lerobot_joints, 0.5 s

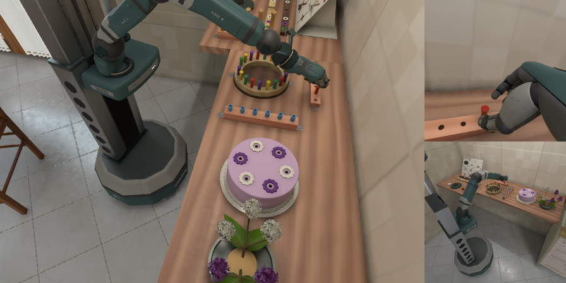R joints -10 40 77 6 40, 809 172 941, 34 45 -82, 92 -35 19, 21, tips 15 21 125, 15 72 125, 6 43 73. Torso joints 489. Base. Camera 802 -609 1537, -27 53 -80, 89 45 0
{"j1.pos": -10.4, "j2.pos": 39.9, "j3.pos": 76.8, "j4.pos": 6.0, "j5.pos": 39.8, "grip.pos": 22, "thumb_x.pos": 15.1, "thumb_y.pos": 21.4, "thumb_z.pos": 124.7, "index_x.pos": 14.9, "index_y.pos": 72.2, "index_z.pos": 125.3, "middle_x.pos": 6.2, "middle_y.pos": 43.0, "middle_z.pos": 73.5, "t1.pos": 488.6, "forward.pos": 0.0, "left.pos": 0.0, "turn_left.pos": 0.0}

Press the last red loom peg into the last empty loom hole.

{"j1.pos": -11.4, "j2.pos": 38.1, "j3.pos": 77.0, "j4.pos": 5.4, "j5.pos": 18.4, "grip.pos": 22, "thumb_x.pos": 14.9, "thumb_y.pos": 20.8, "thumb_z.pos": 124.7, "index_x.pos": 14.8, "index_y.pos": 71.6, "index_z.pos": 125.3, "middle_x.pos": 5.8, "middle_y.pos": 43.4, "middle_z.pos": 73.8, "t1.pos": 488.6, "forward.pos": 0.0, "left.pos": 0.0, "turn_left.pos": 0.0}
